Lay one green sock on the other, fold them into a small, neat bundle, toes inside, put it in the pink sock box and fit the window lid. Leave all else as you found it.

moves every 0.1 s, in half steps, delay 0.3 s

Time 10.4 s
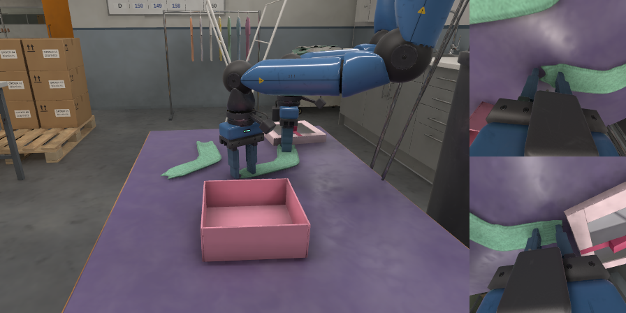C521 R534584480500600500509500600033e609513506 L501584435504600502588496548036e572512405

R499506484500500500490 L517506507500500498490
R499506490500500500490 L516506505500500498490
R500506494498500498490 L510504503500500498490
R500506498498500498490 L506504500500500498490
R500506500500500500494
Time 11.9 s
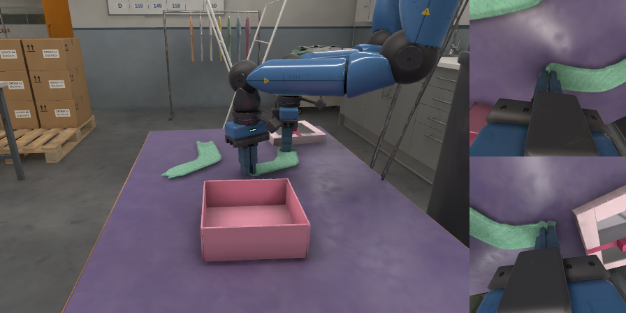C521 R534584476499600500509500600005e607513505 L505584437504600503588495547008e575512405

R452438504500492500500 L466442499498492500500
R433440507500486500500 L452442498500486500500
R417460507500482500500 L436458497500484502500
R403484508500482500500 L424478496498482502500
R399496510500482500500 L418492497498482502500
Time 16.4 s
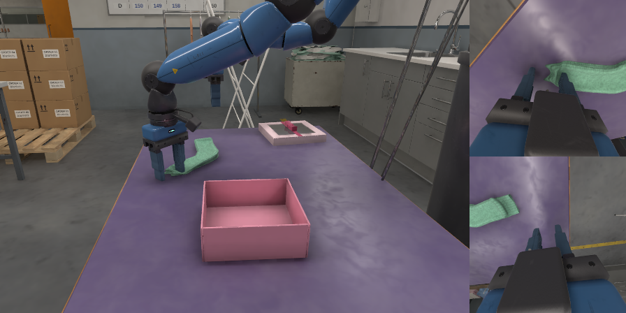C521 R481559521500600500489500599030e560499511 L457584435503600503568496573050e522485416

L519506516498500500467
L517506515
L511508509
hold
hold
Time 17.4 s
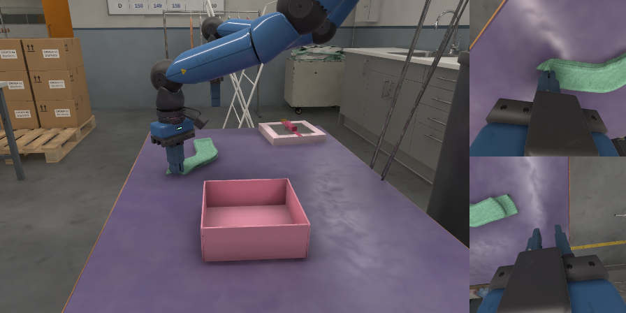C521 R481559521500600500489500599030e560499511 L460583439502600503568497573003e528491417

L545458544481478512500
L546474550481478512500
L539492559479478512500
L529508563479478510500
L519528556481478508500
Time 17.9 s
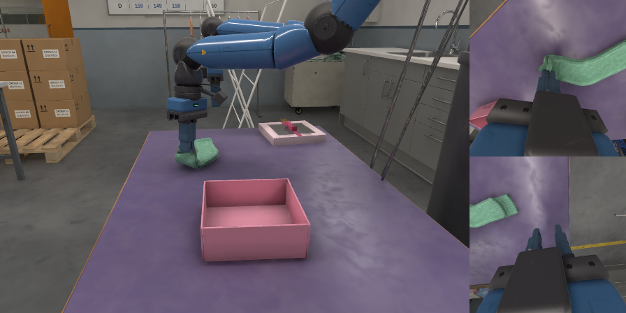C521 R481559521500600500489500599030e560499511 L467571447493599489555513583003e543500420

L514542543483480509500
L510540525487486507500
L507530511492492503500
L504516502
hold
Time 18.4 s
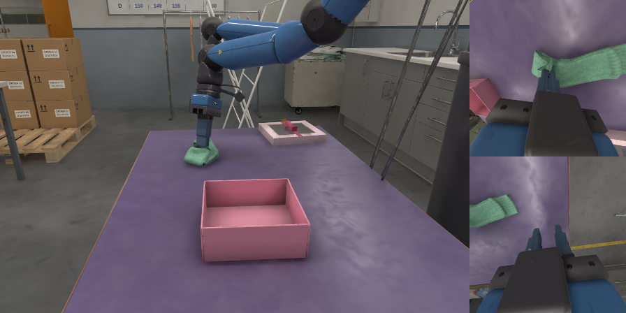C521 R481559521500600500489500599030e560499511 L475576462488594469535534587003e542494434

hold
hold
R510500521500502500530 L500500500500500500521
R520500544500504500500 L502500502502500498500
R531500563500508500500 L507492515517498493500
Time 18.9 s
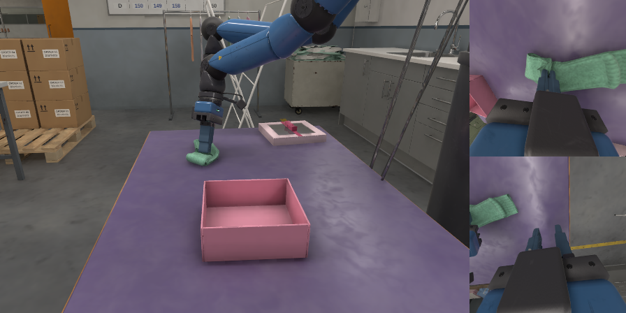C521 R481559521500600500489500599030e560499511 L475580463487593465531537587003e538490438

R536502573500510500500 L510486527533498489500
R538500577500510500500 L513492533541500485500
R540500580500508500500 L513504531541500485500
R538500579502508500500 L508516525529500490500
R538502579502510500500 L505518514516500495500
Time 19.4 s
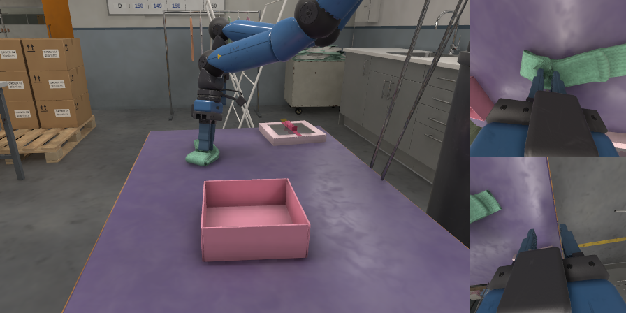C521 R487560534500600500495500600057e565501516 L477578466492597477532524592024e541494434

R537502581500510500500 L502488498
R537502581500510500500 L499454482
R538500579500510498500 L495436459
R540500578502510498500 L495434439
R538500577502508500500 L492446423
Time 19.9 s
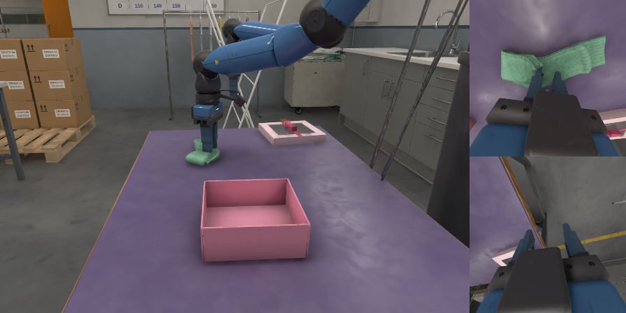C521 R497560556500600500504500600060e570503523 L479579471500600500533500594024e543497429

R538500577500508500500 L491460415
R537500581500510500500 L489470409
R536500579502510500500 L490474407
R534500573502508500500 L489474409
R531500567500508500500 L489474409
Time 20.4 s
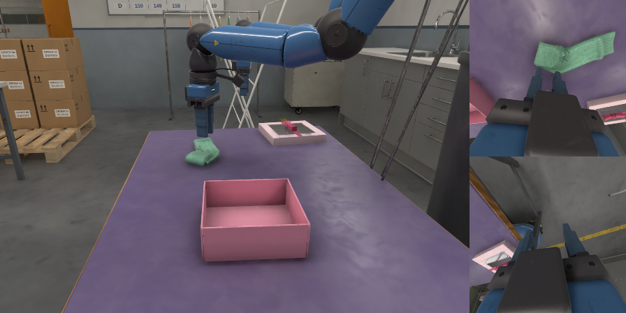C521 R508560578500600499512501599060e572501531 L477564454499600501533500594024e549503418

R526500550500506500500 L491474409
R519498536502504500500 L489474413
R508500519 L490480425
R501500506 L495484441
L499492468
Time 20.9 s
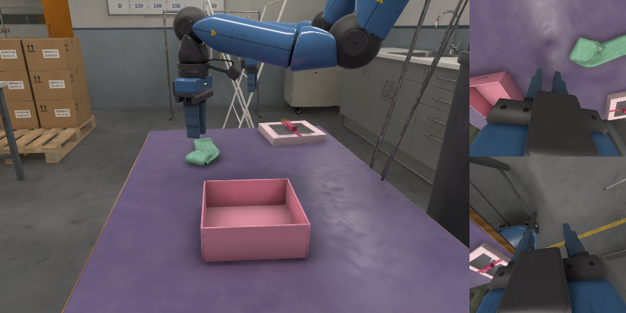C521 R516561597500600499520501598060e573498541 L474557429499600500533500594024e551506409

L499498490
hold
L500498502
hold
hold
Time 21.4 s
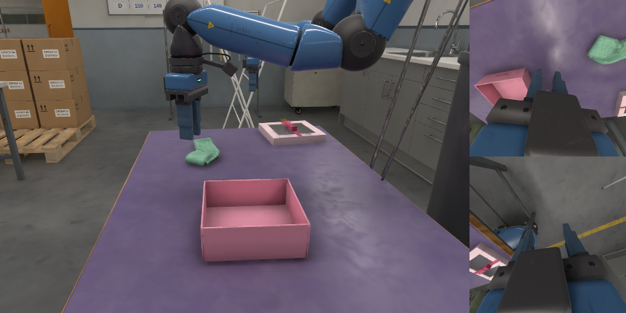C521 R517561599500600500521500598060e573498542 L473553416500600500533500594024e551506405

B499502504
B498508514
B495516528
R500494494 B492525542
B489531553
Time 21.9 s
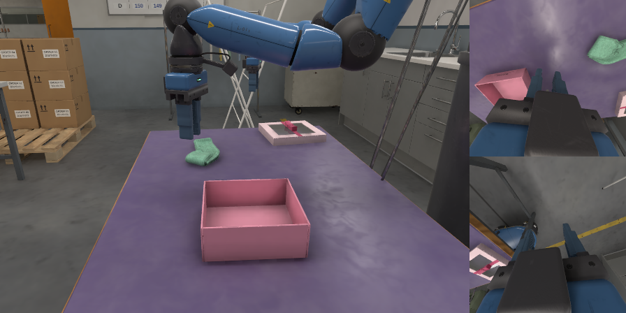C521 R517561599500600500520500598060e573498541 L473553416500600500533500594024e551506405

B488536562
B486539568
B486541571
B486539569
B487536564
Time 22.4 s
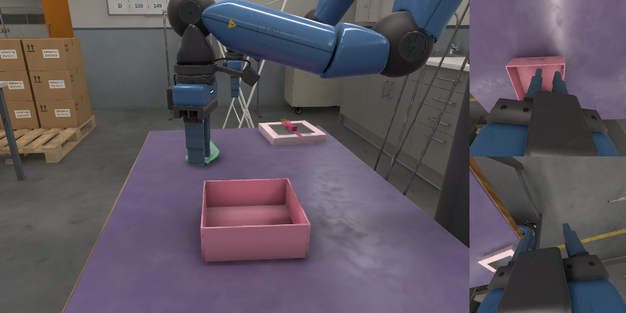C521 R495561565500600500503500600060e560498518 L482553377500600500516500599024e562506380

B488532557
B491526547
B494518533
B497510518
hold
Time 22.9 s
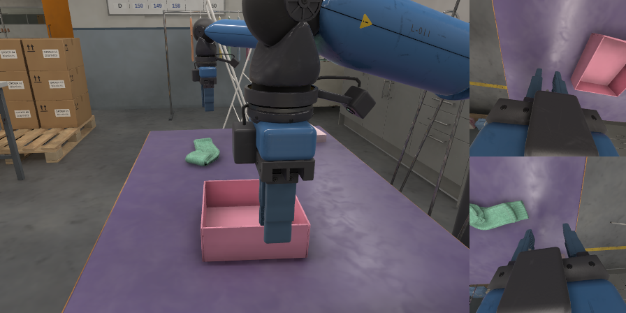C521 R474560509500600500478500598060e548498480 L509553324500600500491500600024e585506346

hold
hold
hold
hold
hold
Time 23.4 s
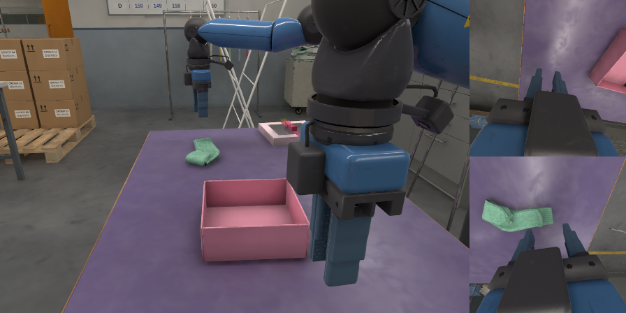C521 R471561495500600500472500596060e547498470 L518553312500600500484500599024e593506339

hold
hold
hold
R498530500498500500494
R498558496
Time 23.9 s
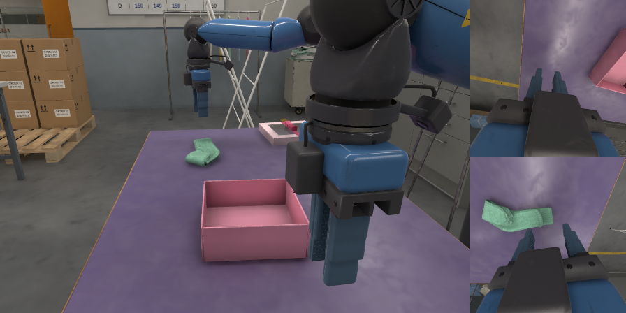C521 R471560494500600500472500596060e547498470 L518553312500600500484500599024e593506339

R499572494496498498500
R498576496
R498566498498498500500
R500552500
R500534500498500502500
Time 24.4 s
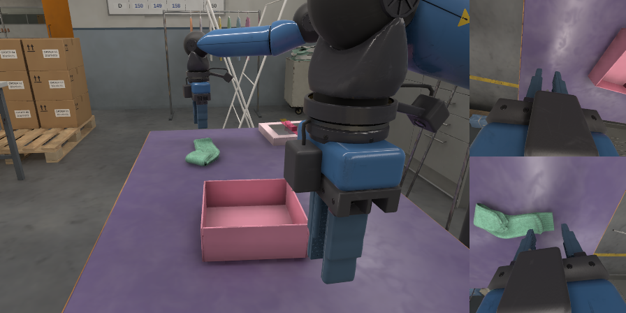C521 R470571494501600498471502596054e544496471 L518553312500600500484500599024e593506339

R500520500
R502510500500500500500
hold
hold
hold
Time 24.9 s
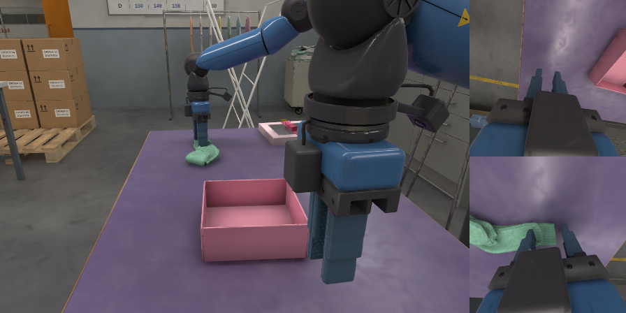C521 R470583494501600496471504596054e538490474 L518553312500600500485500599024e593506339

R502510498502500500460
R502510494502500500460
R505510488502500500460
R505510482502500500460
R508510477502502500465
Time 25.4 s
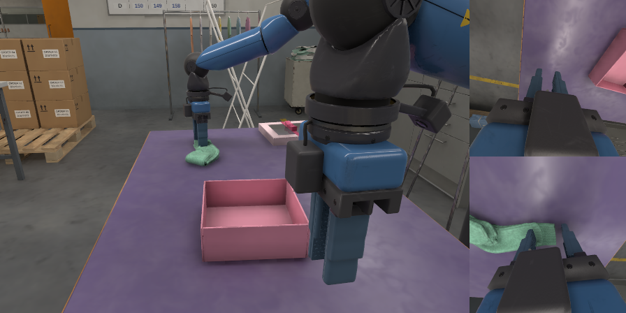C521 R470583494501600496470504595054e538490474 L518553312500600500485500599024e593506339

R508512475
R507512483500500498500
hold
hold
hold
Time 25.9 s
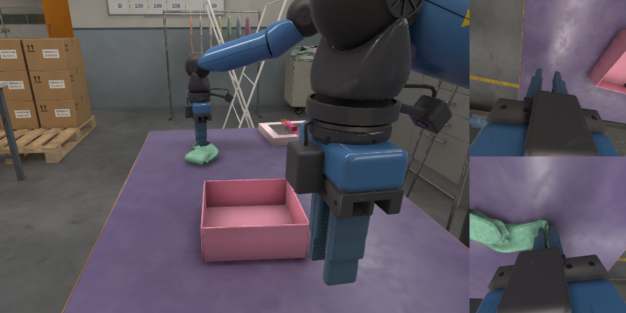C521 R471583489500600496471503596007e541494470 L518553312500600500485500599024e593506339

hold
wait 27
R507490491506508500500
R509470485514520501500
R508456475520528504500
R509452463524532504500
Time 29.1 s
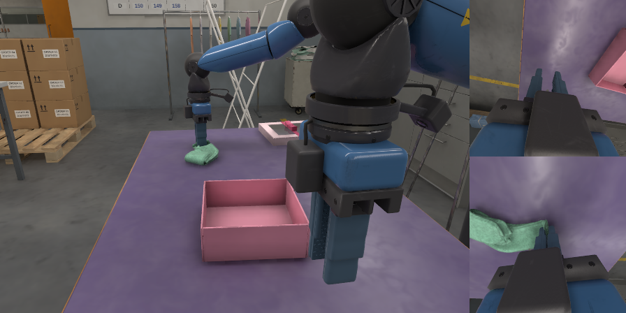C521 R471583488500600497471503596006e541494470 L518553312500600500484500599024e593506339

R512462455528534502500
R510472449528536500500
R500486446526536498500
R487498445526534496500
R482512450525532494500
